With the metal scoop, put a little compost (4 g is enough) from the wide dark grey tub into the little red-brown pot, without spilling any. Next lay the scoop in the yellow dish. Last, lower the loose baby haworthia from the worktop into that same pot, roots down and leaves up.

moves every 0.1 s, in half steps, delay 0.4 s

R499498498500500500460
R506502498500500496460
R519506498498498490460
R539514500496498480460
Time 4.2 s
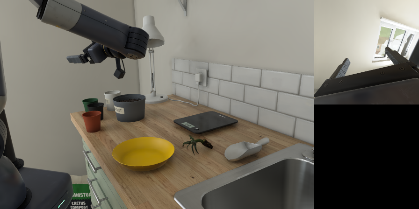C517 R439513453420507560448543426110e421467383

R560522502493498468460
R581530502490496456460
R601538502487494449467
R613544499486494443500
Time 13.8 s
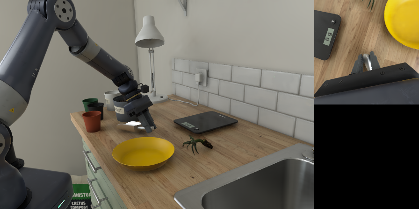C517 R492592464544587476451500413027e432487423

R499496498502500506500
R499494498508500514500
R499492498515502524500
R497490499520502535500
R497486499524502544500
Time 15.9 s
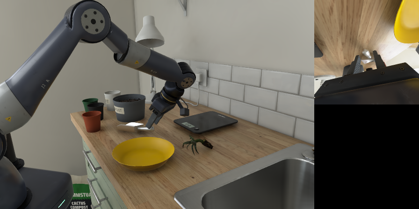C517 R491585465451582529450500414040e458495409

R497500499
hold
R497498499501500502500
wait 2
R494510501500496500500
R491522504
R491526504500498500500
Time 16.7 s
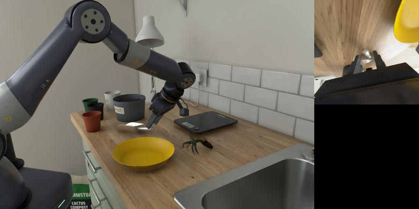C517 R491585465450582529450500414040e458495409

R490524502
R492520501
R494516501
R496510500
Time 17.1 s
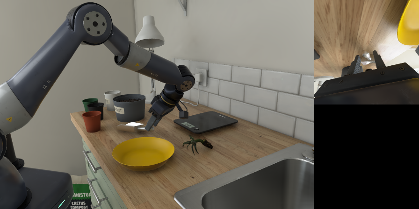C517 R490589466450582528451500413040e459496410

hold
hold
R499498498499500498460
hold
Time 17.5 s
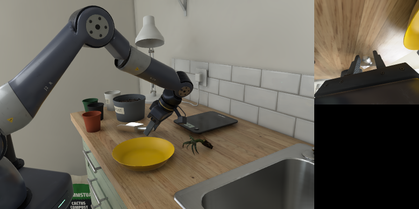C517 R489593466449582528451500413040e460498411

hold
hold
hold
hold
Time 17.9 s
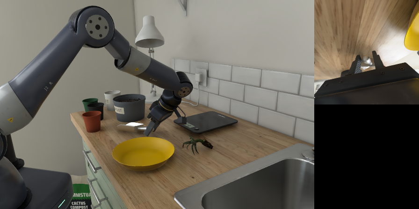C517 R489593466450582528451500413031e460498411

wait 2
R497480499
R497458499
R498440501
R500430504502500499500
R499414513503500497500
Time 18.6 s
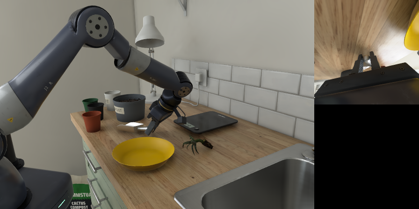C517 R489593466450582527451500413022e459498411

R500400524501500493500
R502390534500500489500
R502386539501502487500
R500390546503502486500
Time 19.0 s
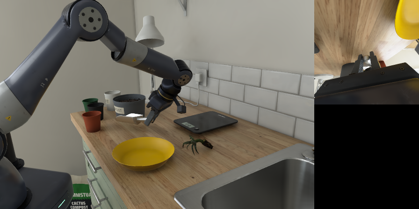C517 R489582467451582528451500413022e456493409

R500394555502502484500
R501408572501502478500
R500430585501504473500
R496484591502504471500
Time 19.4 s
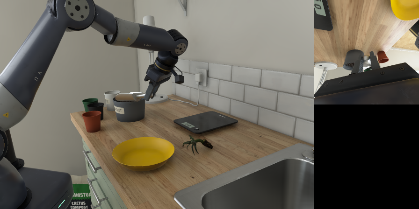C517 R489559474458586528451504413022e449487408

R496530587503504472500
R497546563502502480500
R498540536502500488500
R499522513502500495500
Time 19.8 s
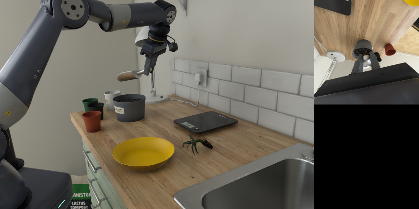C517 R490539489473592529451513414022e444487414

hold
hold
hold
hold
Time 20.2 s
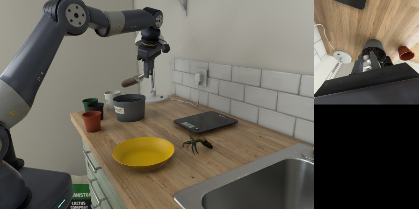C517 R489547504488595530452521415022e442490421

R498494496498500494500
R498486494495502489500
R494478492493502479500
R493472490489502470500
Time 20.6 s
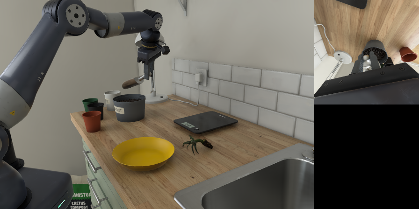C517 R489548504489595530452522415022e441490421

R488464492483502461500
R486464493481504456500
R480466494482504453500
R475470493482504453500
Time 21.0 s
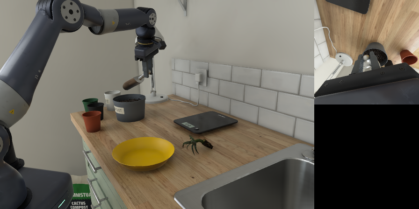C517 R489545503501597526454524414022e438488421

R474476496480504454500
R474484500481504456500
R471496504483504461500
R472508506484504468500
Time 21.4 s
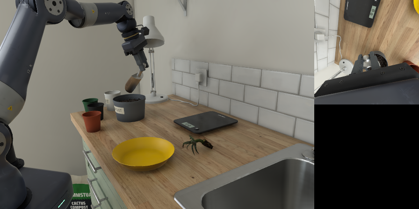C517 R486537502534593512460526412022e427482420

R472518510484504472500
R471526513484506474500
R475530513487506480500
R479530511492504486500
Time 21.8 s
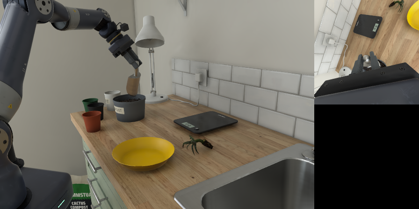C517 R480535503562578498465525410022e418481423

R483528507495500493500
R485526506499500498500
R484520509501500502500
R481514511
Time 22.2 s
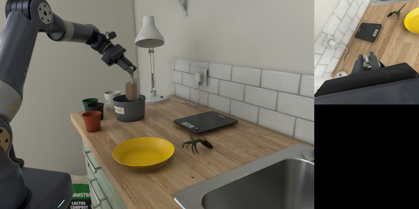C517 R474541506574566487466521408022e413486431

R479508511502498504500
R479504511504498505500
R481496511505498507500
R485488511506498508500
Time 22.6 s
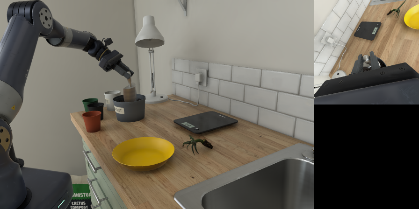C517 R471546508576564486466521408022e411489435

R493480505506498508500
R500474500507498510500
R505472496508498509500
R512474493509498511500
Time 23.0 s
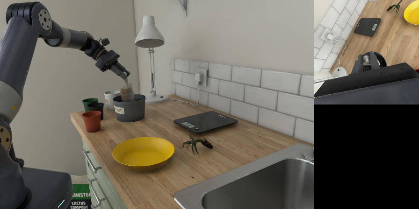C517 R466546511574567488466521408022e410490436

R522482486511498519500
R534490483512496528500
R543498479517494534500
R549502477520494541500
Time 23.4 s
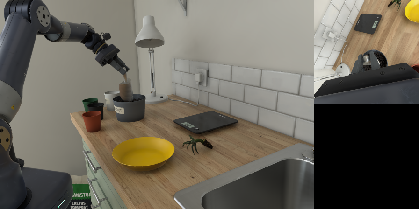C517 R466541511569572493466524409022e411488433

R551506478522494545500
R550512480524494546500
R547520482524494544500
R542524482522494545500
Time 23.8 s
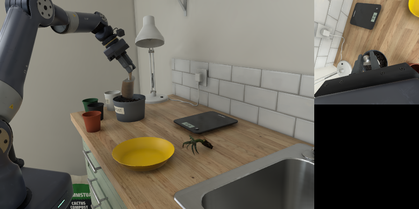C517 R474540508550586504464525410022e416483427

R537528484523494547500
R531528486524496546500
R525532487524498544500
R519534489524498544500
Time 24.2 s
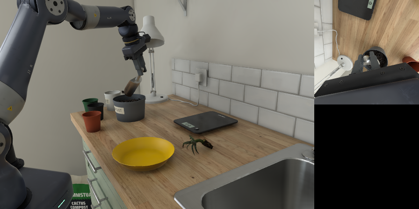C517 R485544504517596522459527413022e428482420

R517536493524498546500
R510538493524498546500
R503540497526500545500
R498538501526500545500
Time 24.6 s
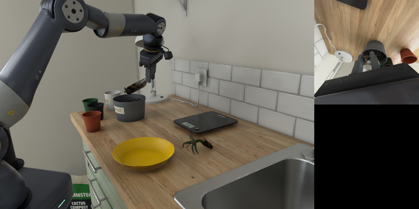C517 R491551501484591538452527417022e442488418

R493538503528500544500
R485540506530500544500
R478538510529500542500
R477534512528500540500
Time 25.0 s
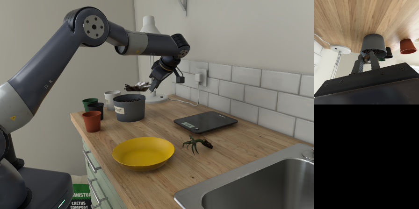C517 R494560501455571554444524421022e455498417

R477528512525500537500
R477522512521500532500
R480514509516500521500
R485508506511500515500
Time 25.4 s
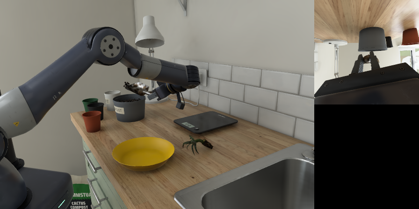C517 R491568503436540566436521426022e464510418

hold
hold
hold
hold
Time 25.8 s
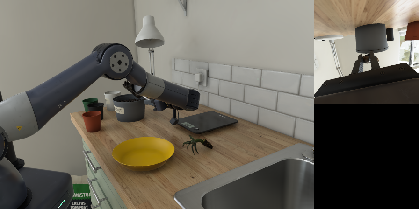C517 R487573506430516570432518429022e468520421

hold
hold
hold
hold
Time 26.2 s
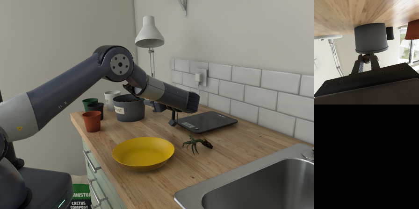C517 R486573506430514570432517429022e469522422

hold
hold
hold
hold
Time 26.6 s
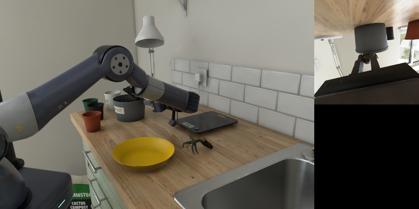C517 R486573506430514570432517429022e469522422

hold
R497484497497498499500
R498466494493496499500
R498444490487496495500
